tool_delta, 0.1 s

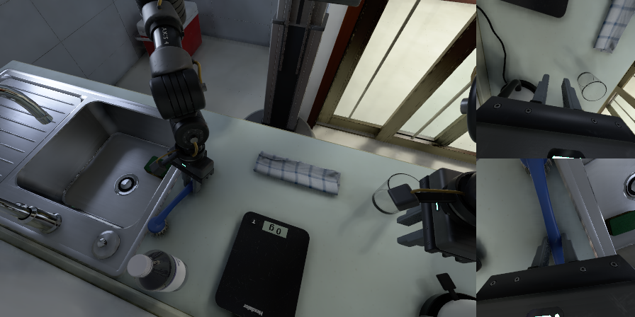R -144 559 258, -15 97 -21, -83 0 56, 23. L 280 397 94, 0 100 0, 33 0 94, 26. Camera 1379, -2 85 52, 100 3 0

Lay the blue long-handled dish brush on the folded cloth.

R502494466502500493478 L500500500500500500500
